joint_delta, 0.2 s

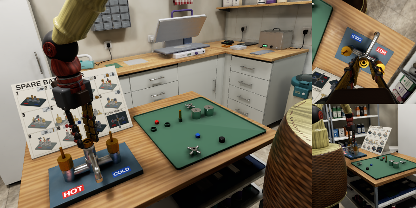R joints -42 37 28 69 0 47 -163, 544 462 144, 0 0 -100, -42 91 0, 32. Torso joints 371. Base. Camera -19 533 486, 78 -46 -42, -54 -84 -7

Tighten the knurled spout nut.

R501502499498502502767469 B500500500
